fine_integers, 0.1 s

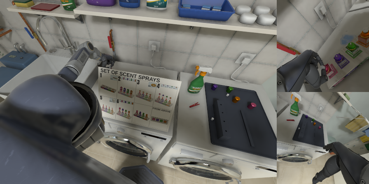R 345 -341 255, 0 0 -100, 100 0 0, 96, tips 15 -12 123, 21 106 124, 4 106 125, -13 107 122, -28 104 102. L 487 635 91, 0 0 -100, -100 -2 0, 5, tips 17 -32 106, 19 -58 107, 7 -45 62, -10 -43 56, -22 -41 51. Base. Head 39 52. Camera 91 49 674, 48 39 -79, 63 -78 0
34471,-34108,25494,-22200,-22198,33,9600,1499,-1206,12306,2110,10566,12423,397,10633,12532,-1252,10669,12162,-2813,10437,10222,48690,63474,9065,22476,-21937,48,494,1723,-3175,10606,1866,-5829,10737,652,-4508,6227,-977,-4311,5602,-2171,-4142,5080,0,0,0,6809,9060

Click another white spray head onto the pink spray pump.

34434,-34125,25502,-22204,-22194,12,9600,1492,-1200,12307,2113,10562,12425,393,10631,12533,-1256,10666,12164,-2816,10434,10224,48641,63422,10358,22486,-21938,40,1235,1723,-2575,10606,1766,-6629,10737,652,-4408,6528,-977,-4211,5802,-2102,-4060,5158,-2,1,5,6806,9060
